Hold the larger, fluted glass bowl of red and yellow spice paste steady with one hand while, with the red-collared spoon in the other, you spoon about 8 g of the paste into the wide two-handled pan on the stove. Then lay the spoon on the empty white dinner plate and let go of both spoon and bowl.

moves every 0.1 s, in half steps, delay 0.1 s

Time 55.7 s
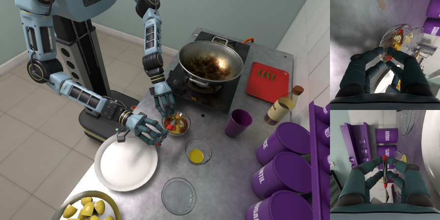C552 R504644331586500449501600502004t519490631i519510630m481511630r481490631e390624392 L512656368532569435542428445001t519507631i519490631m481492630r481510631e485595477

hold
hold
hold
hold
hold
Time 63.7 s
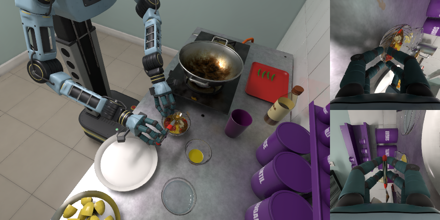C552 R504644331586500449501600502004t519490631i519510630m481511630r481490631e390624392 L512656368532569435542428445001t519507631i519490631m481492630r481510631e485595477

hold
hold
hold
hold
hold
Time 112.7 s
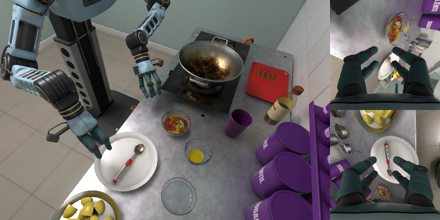C552 R456634315539586468435550557034t519475631i519525631m481525631r481475631e378613378 L495642382532568434542428445030t518523631i519477631m481477631r481524631e497598492

hold
hold
hold
hold
hold
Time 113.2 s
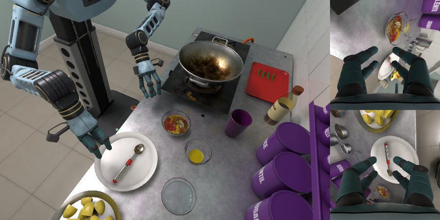C552 R456634315539586468435550557034t519475631i519525631m481525631r481475631e378613378 L495642382532568434542428445030t518523631i519477631m481477631r481524631e497598492

hold
hold
hold
hold
hold
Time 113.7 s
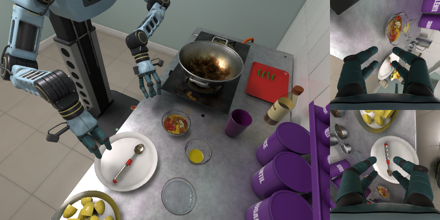C552 R456634315539586468435550557034t519475631i519525631m481525631r481475631e378613378 L495642382532568434542428445030t518523631i519477631m481477631r481524631e497598492

hold
hold
hold
hold
hold
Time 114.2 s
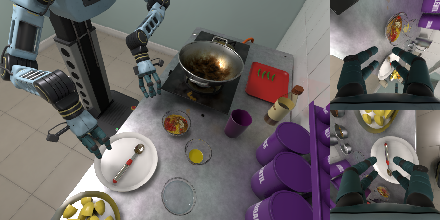C552 R456634315539586468435550557034t519475631i519525631m481525631r481475631e378613378 L495642382532568434542428445030t518523631i519477631m481477631r481524631e497598492

hold
hold
hold
hold
hold
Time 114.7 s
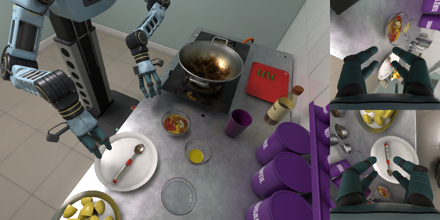C552 R456634315539586468435550557034t519475631i519525631m481525631r481475631e378613378 L495642382532568434542428445030t518523631i519477631m481477631r481524631e497598492

hold
hold
hold
hold
hold
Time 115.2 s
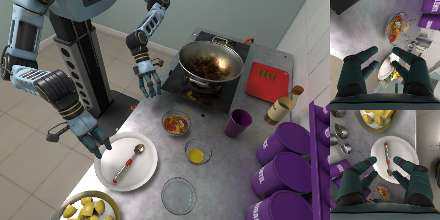C552 R456634315539586468435550557034t519475631i519525631m481525631r481475631e378613378 L495642382532568434542428445030t518523631i519477631m481477631r481524631e497598492

hold
hold
hold
hold
hold
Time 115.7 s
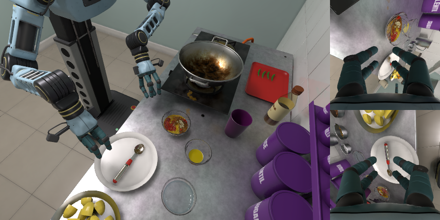C552 R456634315539586468435550557034t519475631i519525631m481525631r481475631e378613378 L495642382532568434542428445030t518523631i519477631m481477631r481524631e497598492

done
